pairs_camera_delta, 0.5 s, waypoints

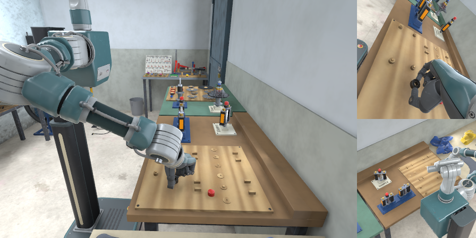R -7 195 628, 0 92 39, 37 -36 86, 9, tips 18 29 107, 18 63 108, 7 44 64, -10 41 58, -21 40 52. Base. Camera 440, 1 -92 -38

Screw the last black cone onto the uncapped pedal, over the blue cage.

position x=+5 y=-99 z=+39 rotation rx=-0.2 ry=-6.3 rz=-2.6 grip=-9 thumb thumb_x=+0 thumb_y=+6 thumb_z=-3 index index_x=+1 index_y=-9 index_z=-4 middle middle_x=+0 middle_y=+1 middle_z=-1 ring ring_x=-1 ring_y=+2 ring_z=-2 little little_x=+0 little_y=+2 little_z=-2 | base forward=+0 left=+0 turn_left=+0.0
